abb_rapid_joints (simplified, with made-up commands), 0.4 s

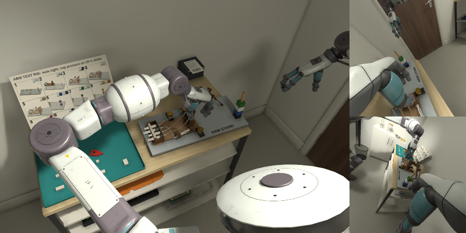R joints -22 127 52 65 149 -82 -83, 805 -449 222, 0 1 -100, 9 100 1, 119, tips 21 -14 152, 30 130 154, 6 130 155. L joints 138 45 -94 107 103 -54 -6, 717 34 171, 1 -1 -100, -39 92 -1, 42, tips 21 -27 153, 34 -90 154, 9 -89 154. Torso joints 292. Base. Camera -36 240 1015, 66 -9 -75, -10 -99 4
T_ROB_R: MoveAbsJ [-22.2,127.2,51.6,64.9,149.1,-82.0,-83.1], v10, fine, tool0;
T_ROB_R: g_MoveTo 119.0;
T_ROB_R: Set_thumb [21.3,-13.6,151.9];
T_ROB_R: Set_index [29.9,129.6,153.6];
T_ROB_R: Set_middle [5.8,130.3,154.5];
T_ROB_L: MoveAbsJ [137.8,44.8,-94.1,107.1,103.3,-54.4,-6.3], v10, fine, tool0;
T_ROB_L: g_MoveTo 41.8;
T_ROB_L: Set_thumb [21.3,-27.1,153.1];
T_ROB_L: Set_index [34.1,-89.5,154.5];
T_ROB_L: Set_middle [8.7,-89.1,154.4];
Set_torso [291.9];
Set_base [0.0,0.0,0.0];

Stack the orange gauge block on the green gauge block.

T_ROB_R: MoveAbsJ [-22.1,127.2,51.6,64.9,149.1,-82.1,-83.0], v10, fine, tool0;
T_ROB_R: Set_thumb [21.2,-13.5,151.9];
T_ROB_R: Set_index [30.0,129.5,153.6];
T_ROB_R: Set_middle [5.7,130.2,154.5];
T_ROB_L: MoveAbsJ [137.1,54.8,-94.4,108.2,107.1,-56.4,-14.9], v300, fine, tool0;
T_ROB_L: Set_thumb [21.4,-26.9,153.1];
T_ROB_L: Set_index [34.0,-89.6,154.4];
T_ROB_L: Set_middle [8.7,-89.1,154.3];
Set_torso [291.0];
